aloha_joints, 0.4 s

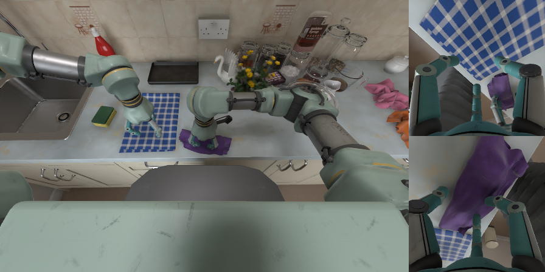R joints 68 14 -87 113 110 -119 -32, 376 2 939, 0 0 -100, -98 19 0, 62, tips 0 -65 147, 22 13 146, -23 13 147. L joints 106 44 -123 124 -114 78 50, 403 212 999, 0 0 -100, 99 -10 0, 73, tips 0 45 146, 39 -22 146, -39 -22 147. Torso joints 464. Base. Head 0 60. Camera 93 2 1483, 50 0 -87, 0 -100 0
[1.855, 0.767, -2.144, 2.173, -1.996, 1.353, 0.873, 0.52, 0.000, 0.045, 0.146, 0.039, -0.022, 0.146, -0.039, -0.022, 0.147, 1.191, 0.250, -1.510, 1.973, 1.913, -2.072, -0.553, 0.43, 0.000, -0.065, 0.147, 0.022, 0.013, 0.146, -0.023, 0.013, 0.147, 0.464, 0.000, 0.000, 0.000, 0.002, 1.048]

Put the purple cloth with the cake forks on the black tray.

[1.856, 0.767, -2.144, 2.173, -1.995, 1.354, 0.872, 0.52, 0.000, 0.045, 0.146, 0.039, -0.022, 0.146, -0.039, -0.022, 0.147, 1.151, 0.249, -1.499, 1.961, 1.884, -2.088, -0.564, 0.44, 0.000, -0.065, 0.147, 0.023, 0.013, 0.146, -0.023, 0.013, 0.146, 0.464, 0.000, 0.000, 0.000, 0.003, 1.048]
